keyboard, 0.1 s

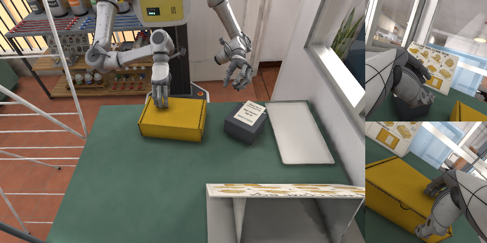R -111 607 669, 2 97 -24, -13 -23 -96, 76, tips 11 6 133, 25 97 135, 6 99 135, -12 97 131. L 145 541 664, -54 39 -75, -62 42 67, 29, tips 15 -28 134, 25 -73 135, 7 -73 135, -11 -74 131. Base. Camera 690, -5 75 66, 100 7 0

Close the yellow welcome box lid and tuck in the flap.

R> f2 x2 middle 0 -1 0 L> d9 f1 w3 k2 e1 l4 x1
